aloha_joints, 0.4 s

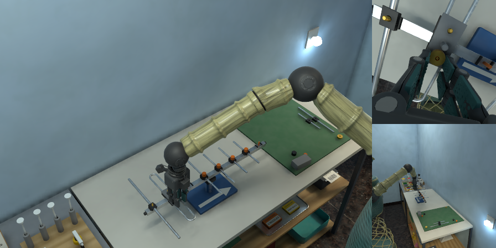R joints 120 -6 50 78 -46 -62 64, 760 228 949, 0 0 -100, -6 -100 0, 24. Torso joints 596. Base. Camera 51 966 2231, 50 -55 -67, -74 -67 0
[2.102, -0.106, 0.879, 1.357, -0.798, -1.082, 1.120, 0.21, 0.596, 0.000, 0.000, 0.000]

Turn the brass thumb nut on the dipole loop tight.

[2.123, -0.133, 0.844, 1.347, -0.743, -1.064, 1.360, 0.12, 0.596, 0.000, 0.000, 0.000]
